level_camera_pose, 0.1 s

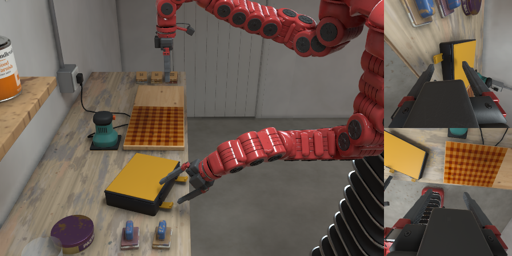R -83 482 1240, 0 100 0, -2 0 100, 80. L -54 720 882, -71 67 20, -65 -74 18, 72. Camera 793, 0 49 87, 100 -1 0
R479620560500600500498500600080 L487680471429567520435426518072

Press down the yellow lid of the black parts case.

L489683470434573518429432519072
